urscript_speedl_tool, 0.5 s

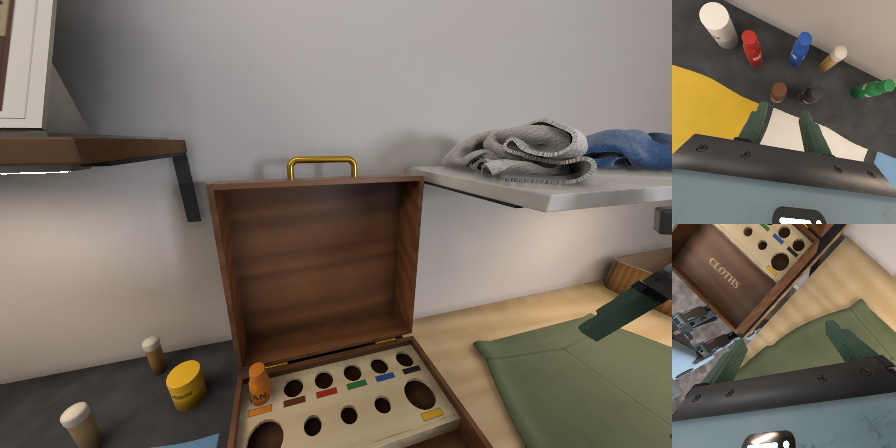R 302 217 160, -43 89 15, 34 1 94, 110. L -659 289 65, -21 86 46, 90 -1 43, 45. Base. Head -9 20. Camera 397, 0 34 94, 100 0 0

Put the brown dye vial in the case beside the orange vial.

speedl(in_tool([0.000, 0.000, 0.000, 0.00, 0.00, 0.00]), a=5) # right
rq_move(0) # right
speedl(in_tool([0.032, -0.026, 0.087, 0.01, 0.00, -0.01]), a=5) # left
rq_move(151) # left
set_base([0.000, 0.000, 0.000])
set_head([0.00, 0.00])
